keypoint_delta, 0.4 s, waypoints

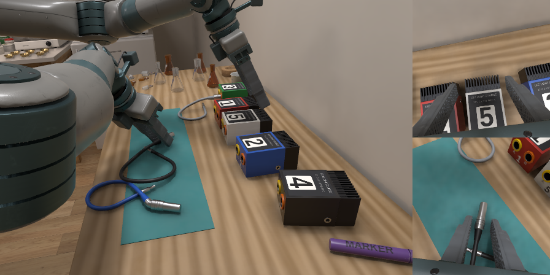R -129 334 636, 30 82 49, 86 0 -52, 33. L 111 243 663, 43 90 5, 13 0 -99, 85. Camera 353, -2 47 88, 100 5 0

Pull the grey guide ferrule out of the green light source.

R498479497499500500499501500 L498498509501499500502499501
